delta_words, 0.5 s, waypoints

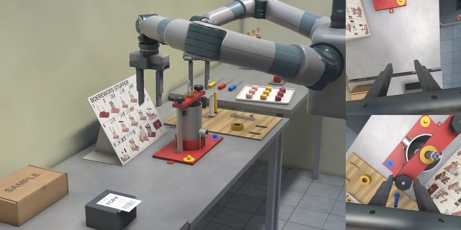R 105 646 2268, 0 100 0, -99 0 -11, 52. L -80 570 1824, 0 100 0, 89 0 -46, 57. Camera 884, 0 32 95, 100 0 0

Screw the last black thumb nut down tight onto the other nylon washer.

R right 0 ccw 70 L right 0
